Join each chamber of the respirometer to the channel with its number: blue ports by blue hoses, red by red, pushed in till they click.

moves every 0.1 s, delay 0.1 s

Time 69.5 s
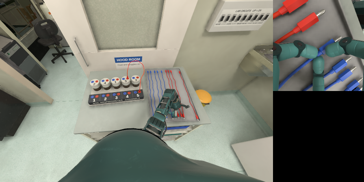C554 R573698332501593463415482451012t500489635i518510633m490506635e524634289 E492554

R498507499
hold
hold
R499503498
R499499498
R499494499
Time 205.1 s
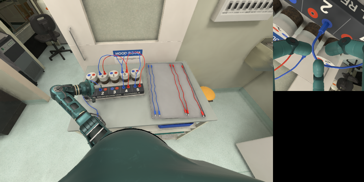C554 R426646363514571568402521499024t500480637i518510636m482510636e450624284 E492554

R497473477498489494500
R499490481491489491500
R500501485488490490500
R500505488487490491500
R501508488487490491500
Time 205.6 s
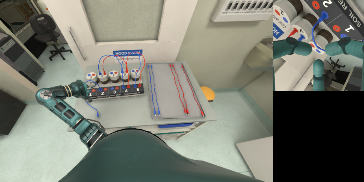C554 R424634351509577563408531475024t500479637i518510636m482510636e450627278 E492554

R501508488487491491500
R501508489487491491500
R501508490486490491500
R501509490486490491500
R500510491486490491500
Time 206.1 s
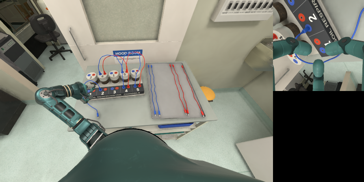C554 R425638345513588546420536453024t500479637i518510636m482510636e450627278 E492554

R500511491486490491500
R501511492486491492500
R501511493486491492500
R500512493486491492500
R500513494486491492500
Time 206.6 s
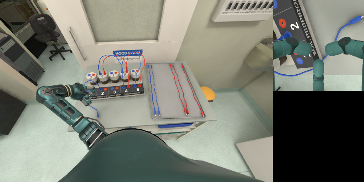C554 R425644340521595524436532430024t500479637i518510636m482510636e450626280 E492554

R500513494485492492500
R500513495484493493500
R500514496484493494500
R500515496483495495500
R500516497482497495500
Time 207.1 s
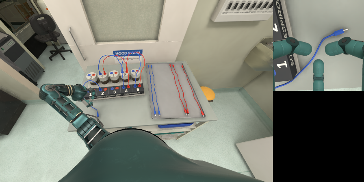C554 R425652336533594501452518414024t500479637i518510636m482510636e448622283 E492554

R499515498482500497500
R500514498483504499500
R501513498484508502500
R502512498486510504500
R501510498490510505500
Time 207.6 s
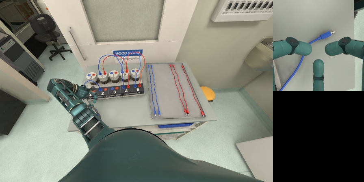C554 R426660333535587466448488416024t500479637i518510636m482510636e446610295 E492554

R501507499494508504500
R500503500497504502500
hold
hold
hold
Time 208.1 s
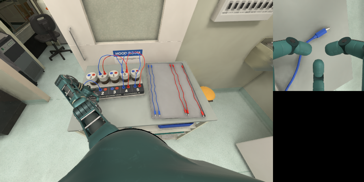C554 R425663332527585456441479422024t500479637i518510636m482510636e446607298 E492554

R503508496502500502500
R506516492504500504500
R508523488505502505500
R508524487507503507500
R507522490506504506500
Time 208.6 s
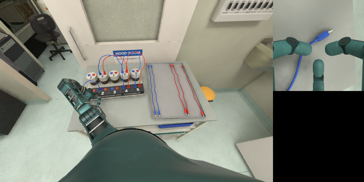C554 R427669330522589460441480422024t500479637i518510636m482510636e451618292 E492554

R504518494504505504500
R501515498502504502500
R501513499501502501500
R501508500
hold
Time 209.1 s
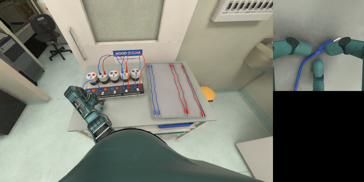C554 R429679327514593465437481425024t500480636i518510636m482510636e457627287 E492554

R500502500
hold
hold
R500504500t500504500i498499501m502499500
R500505500t500506500i497498501m504498500
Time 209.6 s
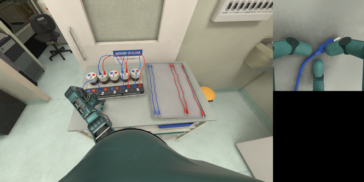C554 R429679327513593465437481425024t500480636i518510635m482510636e457627287 E492554

R500507500
R500508500t500504500m504498500
R500508501t500504500m504498500
R500509501m504498500
Rt500501500i502501502m504498500
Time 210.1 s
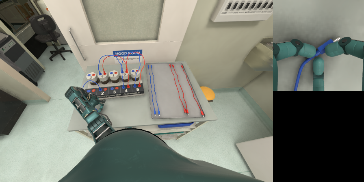C554 R429679327513593465437481425016t500487636i517510634m487507636e456626288 E492554

Rt500498500m504498500
Rm504498500
Ri502501503m504498501
Rt500501500i500500502m501499499
Rt500502500i498499501m503499498
